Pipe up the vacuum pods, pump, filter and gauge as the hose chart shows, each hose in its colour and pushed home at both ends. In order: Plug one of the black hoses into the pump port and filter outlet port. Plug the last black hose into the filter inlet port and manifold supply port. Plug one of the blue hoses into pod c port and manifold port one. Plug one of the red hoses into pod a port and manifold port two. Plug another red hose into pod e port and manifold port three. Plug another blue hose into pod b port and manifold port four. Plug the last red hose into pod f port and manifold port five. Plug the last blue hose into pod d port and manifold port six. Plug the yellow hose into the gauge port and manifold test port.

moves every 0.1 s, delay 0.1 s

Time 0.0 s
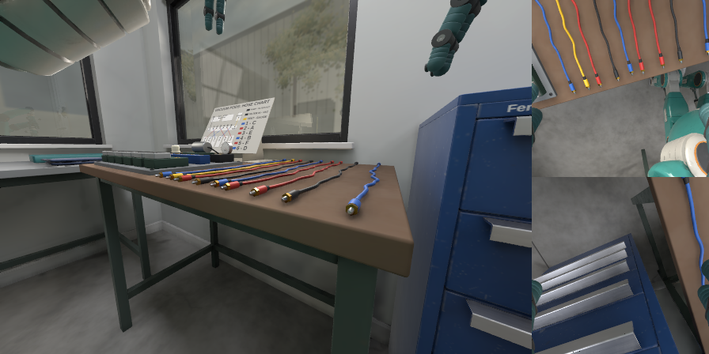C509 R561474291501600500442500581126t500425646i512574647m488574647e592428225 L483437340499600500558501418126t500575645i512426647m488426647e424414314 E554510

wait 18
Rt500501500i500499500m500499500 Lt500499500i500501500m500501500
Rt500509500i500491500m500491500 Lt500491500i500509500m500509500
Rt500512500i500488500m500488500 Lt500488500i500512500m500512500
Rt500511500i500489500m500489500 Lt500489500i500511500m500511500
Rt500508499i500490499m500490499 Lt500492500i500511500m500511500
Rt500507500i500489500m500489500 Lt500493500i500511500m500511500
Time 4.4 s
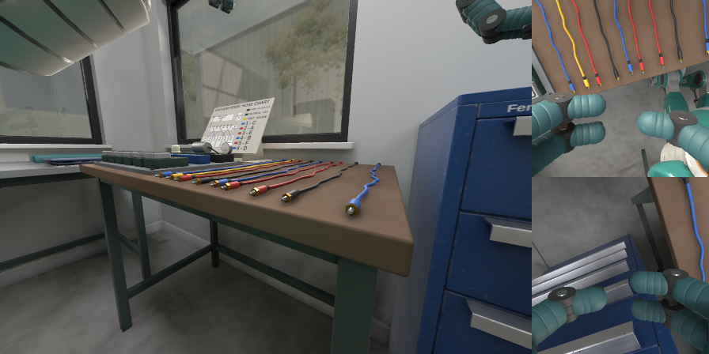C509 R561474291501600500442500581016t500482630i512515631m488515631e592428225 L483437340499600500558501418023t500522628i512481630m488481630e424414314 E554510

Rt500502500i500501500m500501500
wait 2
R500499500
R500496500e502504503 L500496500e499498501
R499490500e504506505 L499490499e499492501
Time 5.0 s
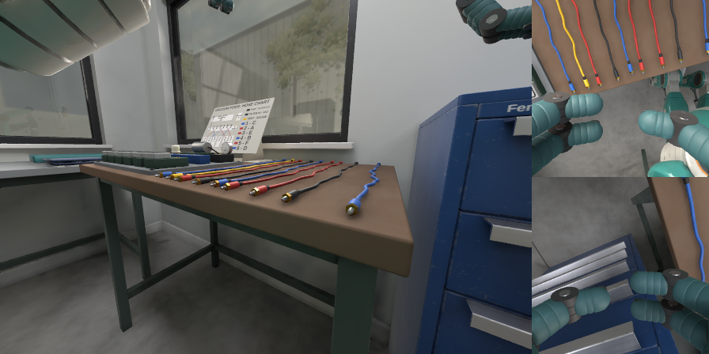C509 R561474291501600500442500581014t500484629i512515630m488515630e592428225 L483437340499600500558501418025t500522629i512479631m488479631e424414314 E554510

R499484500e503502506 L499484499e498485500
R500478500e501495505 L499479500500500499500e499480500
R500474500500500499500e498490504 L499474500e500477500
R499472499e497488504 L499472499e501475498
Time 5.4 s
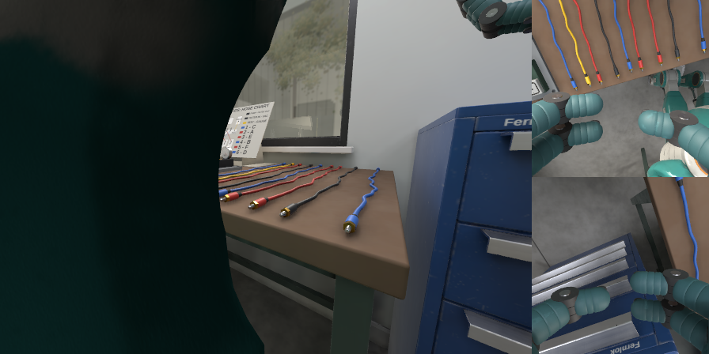C509 R560473291501600500442500581014t500484629i512515630m488515630e593434227 L482436340500600500558500418025t500522629i512479631m488479631e423414313 E554510

R499474499e497486502 L500474499501500500500e500476499
R500477500501500500500e497484500 L500477499e499478501
R500479500e497483499 L499479500e498479502
R499476500e495482500 L499476500e498477501
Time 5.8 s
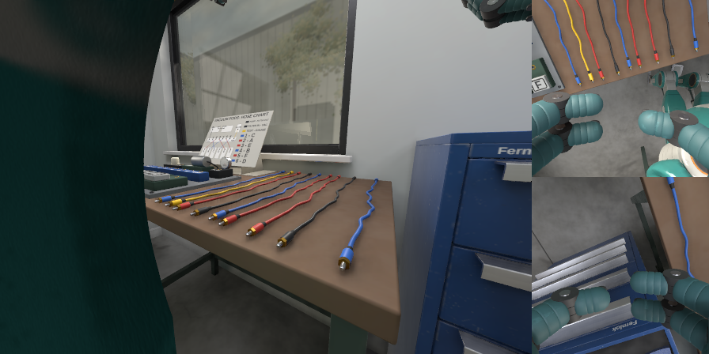C509 R559471290502600501442500581014t500484629i512515630m488515630e590438227 L481435339500600501558501418025t500522629i512479631m488479631e422414312 E554510

R499476500500500499500e494481500 L499476499500500499500e497477502
R499477500e493480498 L499478499e496479503
R500479499e493481497 L499479500e497480504
R500478500e492481497 L500478500e497478503
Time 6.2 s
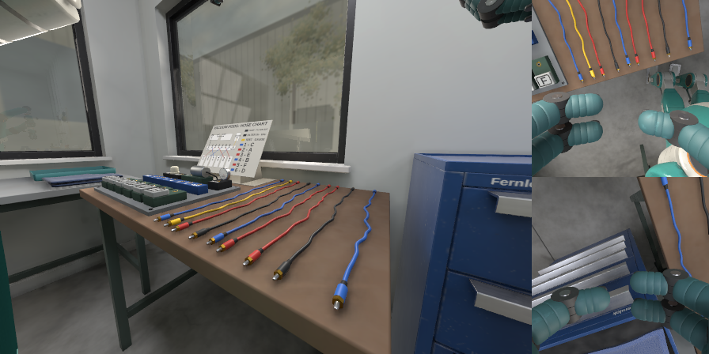C509 R558472289503600501442500581014t500484629i512515630m488515630e587441226 L479436338501600501558500418025t500522629i512479631m488479631e420416312 E554510

R500478500e491481496 L500479499e497476500
R499479500e489481496 L500479500e497474497
R499482500e488484496 L500481500e497473495
R501484501e486485495 L501483501e498472492
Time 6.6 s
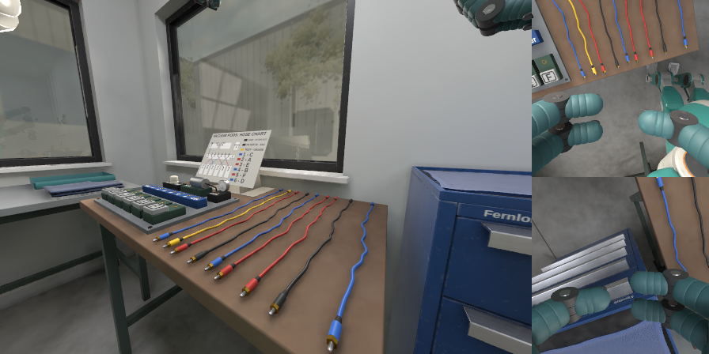C509 R556474288503600501442501581014t500484629i512515630m488515630e581445224 L478438337501600501558500418025t500522629i512479631m488479631e418417312 E554510

R502491501500500501500e485490495 L503489502500500501500e500472491
R503498501499500501500e489499498 L505495503e503480494
R502503502499500501500e495505501 L505501503499500501500e504492499
Re501508503
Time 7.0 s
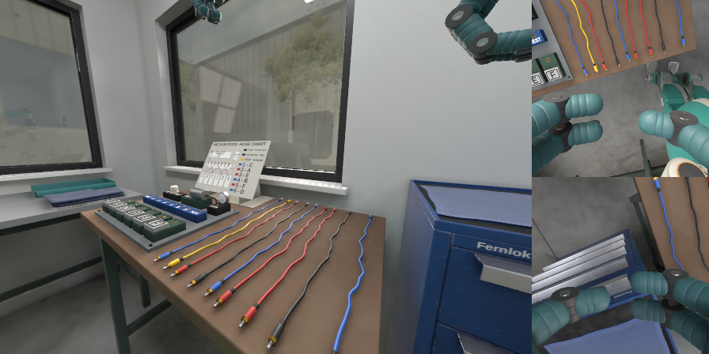C509 R556481288502600501442500581014t500484629i512515630m488515630e575452222 L478444337500600501558501418025t500522629i512479631m488479631e417417307 E554510

R501498501
hold
hold
E457500
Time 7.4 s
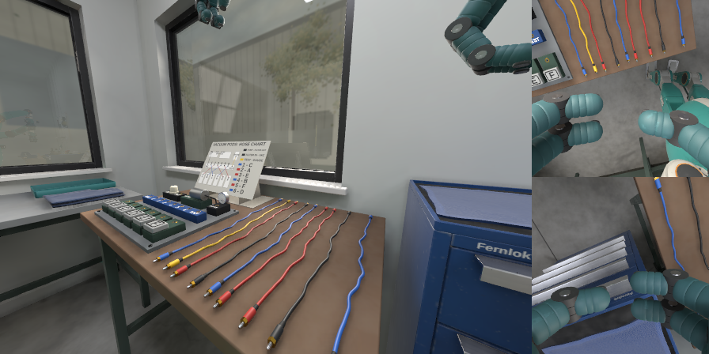C510 R557482288501600500442501581014t500484629i512515630m488515630e575454222 L479445337499600500558500418025t500522629i512479631m488479631e418417308 E554510

hold
hold
hold
hold
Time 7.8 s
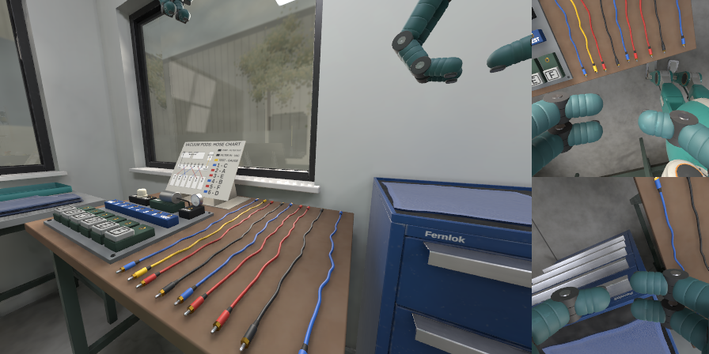C510 R548482295501600500431501573014t500484629i512515630m488515630e575454233 L464445334499600500568501427025t500522629i512479631m488479631e408417296 E547510

hold
hold
B500502501
B500504502
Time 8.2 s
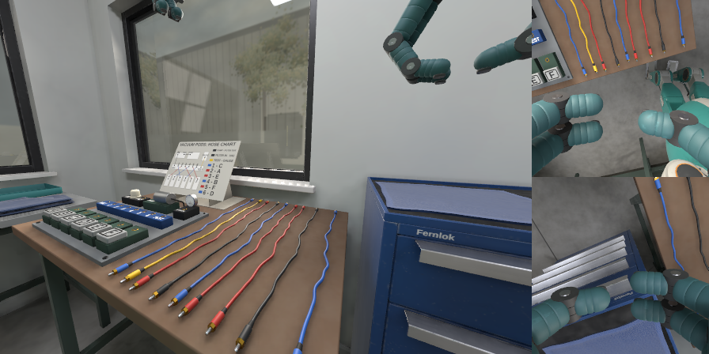C509 R547482296501600500430501572014t500484629i512515630m488515630e575453234 L463445333499600500569501428025t500522629i512479631m488479631e407417295 E546510

B500507504
L499500501 B501509505
B501511506
B501514508
